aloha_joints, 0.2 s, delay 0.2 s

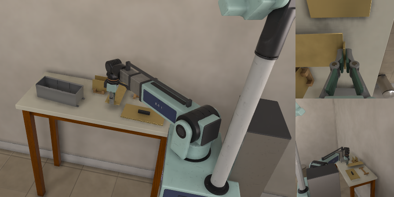R joints 44 85 79 70 0 -84 -43, 486 -423 59, 1 0 -100, 3 100 0, 3. Torso joints 715. Base. Camera 193 886 1050, 6 -81 -58, -98 -15 11
[0.772, 1.476, 0.079, 0.070, 0.007, -1.473, -0.744, 0.03, 0.715, 0.000, 0.000, 0.000]

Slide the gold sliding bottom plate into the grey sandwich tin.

[0.816, 1.601, 0.059, 0.050, 0.004, -1.593, -1.101, 0.00, 0.715, 0.000, 0.000, 0.000]
